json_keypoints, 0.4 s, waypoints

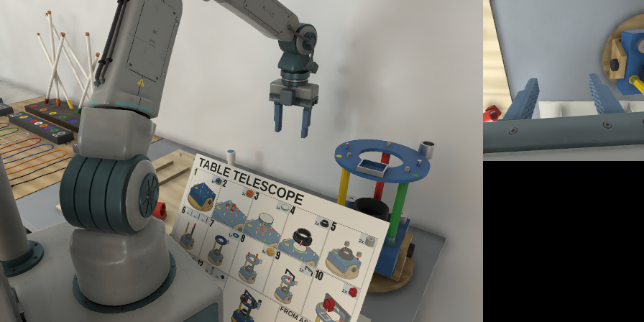R 569 122 264, 0 0 -100, 32 -95 0, 62. Base. Camera -87 -481 619, 56 69 -45, 78 -63 1
{"arm": {"points": [568.4, 122.4, 384.2, 555.7, 161.1, 264.0, 582.3, 83.1, 264.3]}, "base": [0.0, 0.0, 0.000]}

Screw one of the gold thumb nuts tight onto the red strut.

{"arm": {"points": [549.9, 254.2, 313.7, 536.4, 293.0, 193.7, 562.9, 215.0, 193.8]}}
